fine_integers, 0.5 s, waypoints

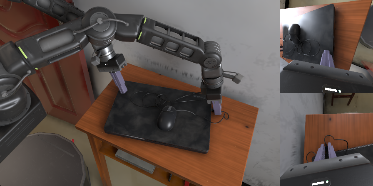R 466 -752 792, 8 -31 -95, -97 -26 0, 14. L 373 -394 809, -10 -46 -88, -2 89 -46, 0. Camera -155 -752 1513, 58 31 -75, 47 -88 0
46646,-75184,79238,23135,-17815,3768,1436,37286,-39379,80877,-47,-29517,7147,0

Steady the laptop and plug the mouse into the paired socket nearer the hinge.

46495,-73818,78701,23387,-18006,3208,0,37371,-39925,79874,-45,-29519,7059,91
